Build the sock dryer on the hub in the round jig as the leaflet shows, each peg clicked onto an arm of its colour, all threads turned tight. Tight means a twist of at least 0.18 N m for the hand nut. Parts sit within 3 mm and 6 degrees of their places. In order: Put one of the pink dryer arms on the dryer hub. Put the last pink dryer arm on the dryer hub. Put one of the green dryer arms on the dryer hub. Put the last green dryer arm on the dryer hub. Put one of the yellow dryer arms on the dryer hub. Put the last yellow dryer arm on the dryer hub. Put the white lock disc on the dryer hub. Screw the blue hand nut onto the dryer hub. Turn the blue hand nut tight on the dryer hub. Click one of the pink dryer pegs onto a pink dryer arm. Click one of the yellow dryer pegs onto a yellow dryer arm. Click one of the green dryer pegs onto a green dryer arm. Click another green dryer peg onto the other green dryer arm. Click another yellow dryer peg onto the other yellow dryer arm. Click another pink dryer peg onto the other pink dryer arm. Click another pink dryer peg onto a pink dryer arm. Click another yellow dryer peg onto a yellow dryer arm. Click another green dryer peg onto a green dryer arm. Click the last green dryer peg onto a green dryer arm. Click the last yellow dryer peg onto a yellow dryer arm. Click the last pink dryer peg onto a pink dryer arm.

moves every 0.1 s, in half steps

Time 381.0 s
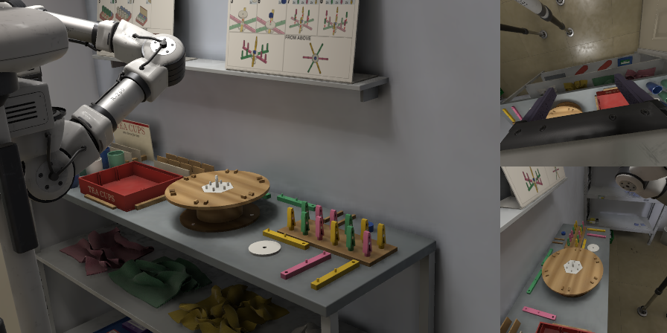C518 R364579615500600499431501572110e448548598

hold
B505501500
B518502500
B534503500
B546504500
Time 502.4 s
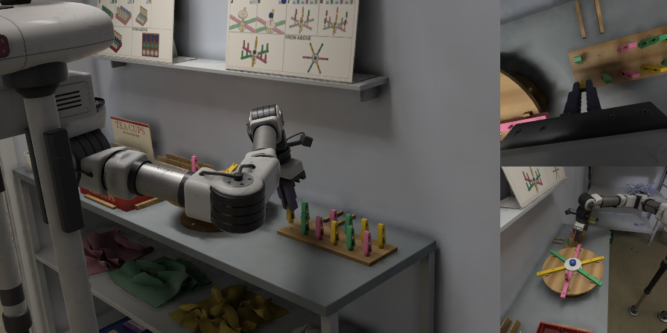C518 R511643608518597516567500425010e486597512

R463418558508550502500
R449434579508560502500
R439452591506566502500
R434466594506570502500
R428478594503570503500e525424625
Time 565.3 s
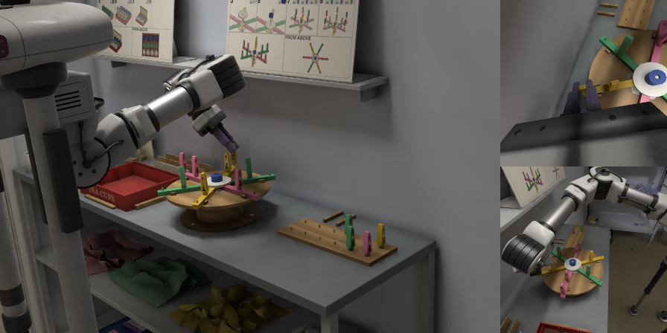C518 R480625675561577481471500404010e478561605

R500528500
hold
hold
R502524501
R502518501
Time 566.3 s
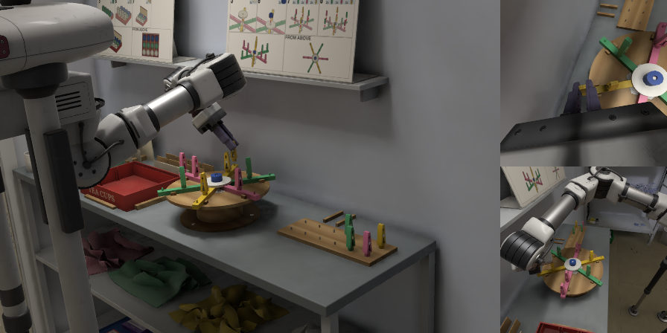C518 R480623675560578482471500404010e478560604

hold
hold
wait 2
R500504500
R500506500
R500508500
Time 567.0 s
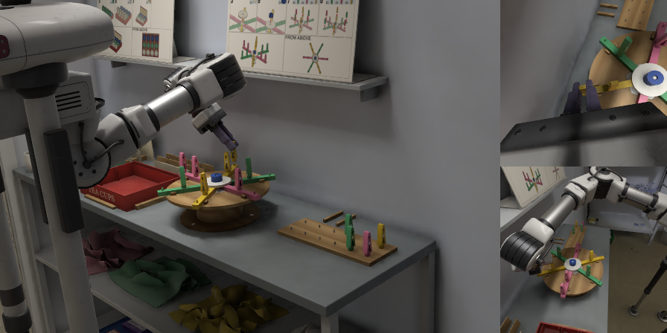C518 R480624675560578482471500404010e478560604

R500506500
R500506500
R499506502
hold
R499504504
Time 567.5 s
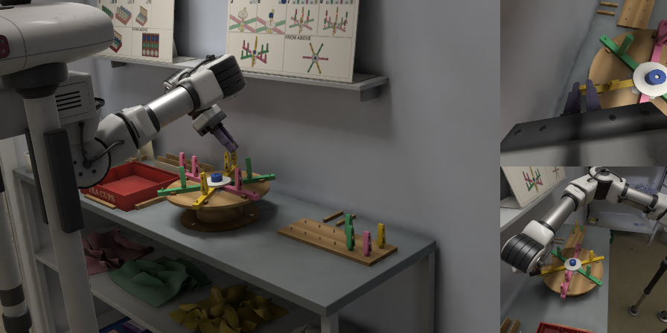C518 R479625676560578481471500404010e478561605

R499504502
R498504499
R499504498
R499504496
R501504496
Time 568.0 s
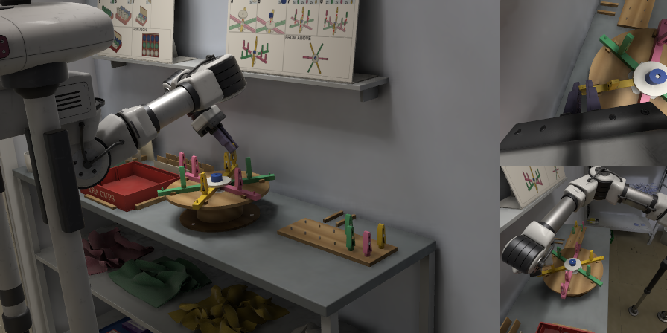C518 R479625676560578482471500404010e478561605

R503504497
R504504499
R506504500
R503504503
hold
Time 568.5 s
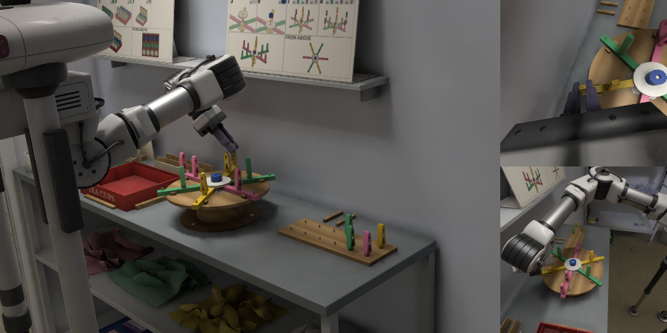C518 R479625676559578481471500404010e478561605

R501506502
R500508500
R500512500
R500516500
R500518500
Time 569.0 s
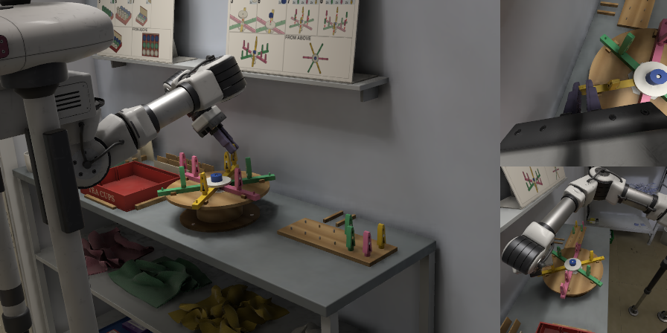C518 R479626676560578482471500404010e478562605

R500520500
hold
hold
hold
R500502500
R500494500
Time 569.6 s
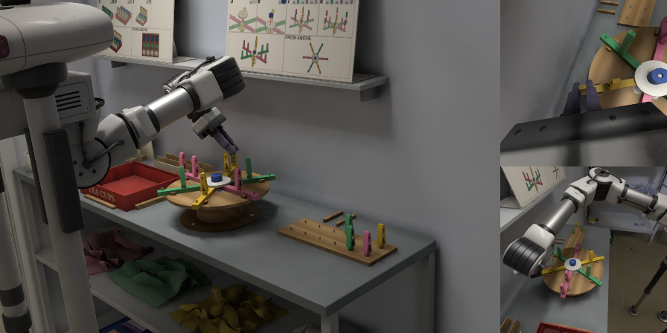C518 R479627676560578482471500404010e478562605

R501492498
hold
hold
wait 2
R499504502
R499508502500500500515
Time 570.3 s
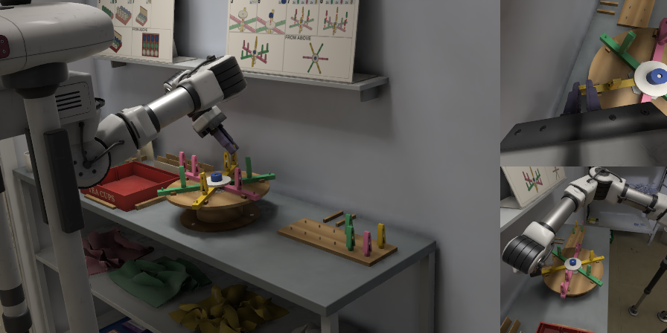C518 R479626675560578482471500404010e478562605

hold
hold
hold
hold
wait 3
R500486500
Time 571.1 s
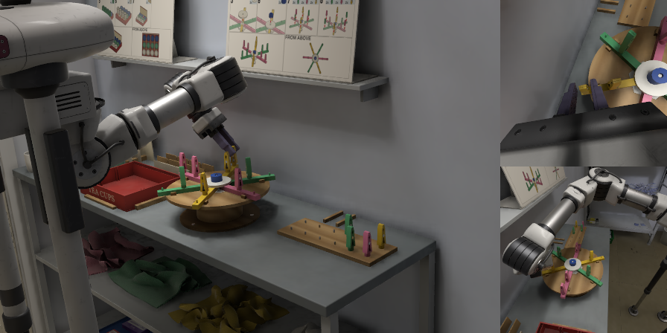C518 R479627676560578482471500404025e478562605

R502470499501498498500
R507452498510496488500
R512448493519492478500
R526462472517488478500
R543482443508488486500
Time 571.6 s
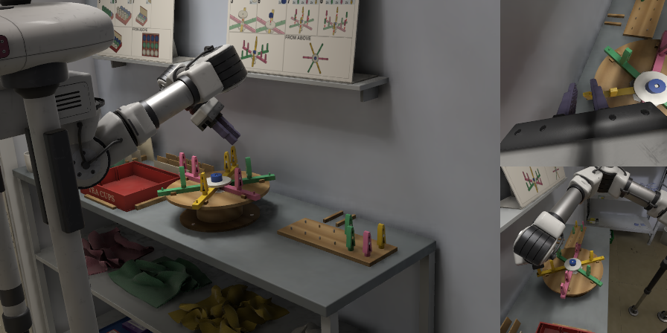C518 R482617673569572492477511403025e479555599

R556504418498484499500
R563514401492480508500
R565518394488474513500e552512357
R565514394489470518500e545526344
R564514395488466520500e532526334
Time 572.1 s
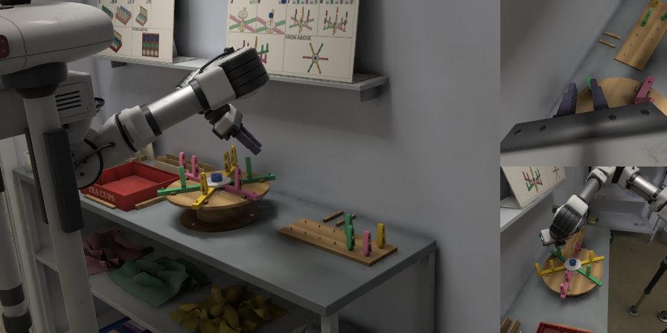C518 R497619649564576501496505400025e491554567

R564512395490462520500e517540328
R562510397490460520500e503548326
R564512397490458520500e485546338
R567512400490456522500
R569516401489456524500
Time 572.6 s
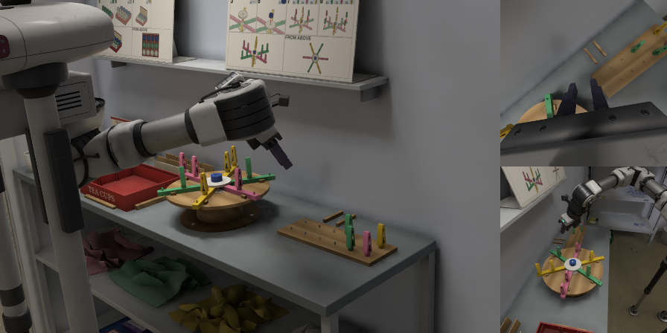C518 R513622623546588514531499405025e490564525

R572518404489458524500
R576524407487458523500
R580530412490462522500
R583538419491466518500
R579546431490474512500
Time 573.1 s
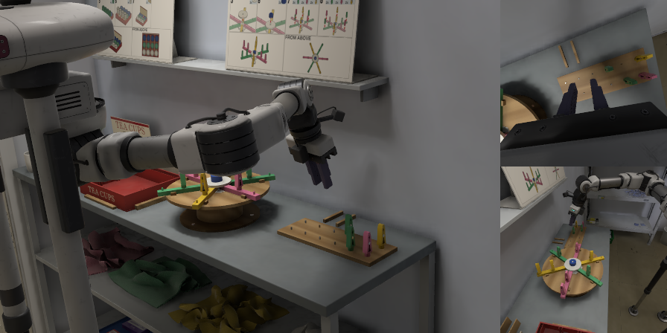C518 R530628602524595519559501419025e483573507

R569552445492482506500
R545546465496490501500
R523534484
R507520496498498499500
R502510501
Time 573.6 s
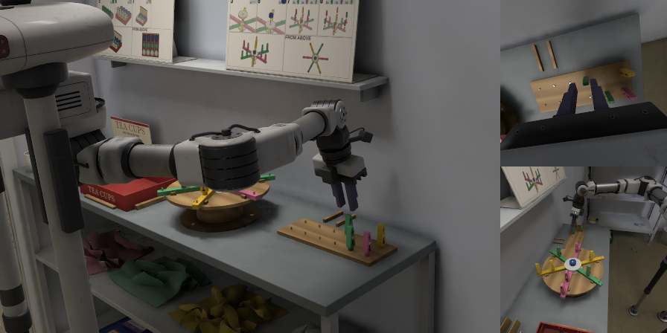C518 R543639592517597517568501427025e484579507

hold
R500500500
hold
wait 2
R501510498
R503520497501502498500
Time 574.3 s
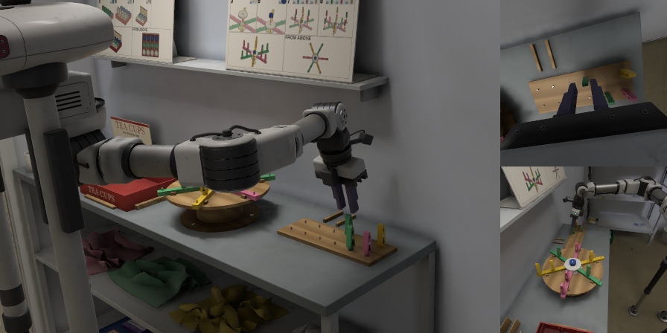C518 R543641592517597516568500427025e484579507

R503532497
R502534499
R501532498
R500522500
hold
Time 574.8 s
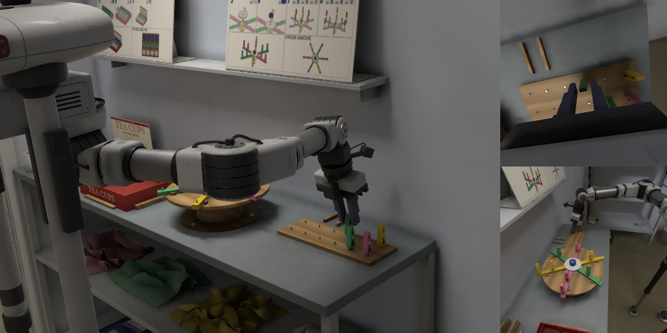C518 R543648592518597517567500426025e484583507

R500504500
hold
R500500500500500500474
hold
hold
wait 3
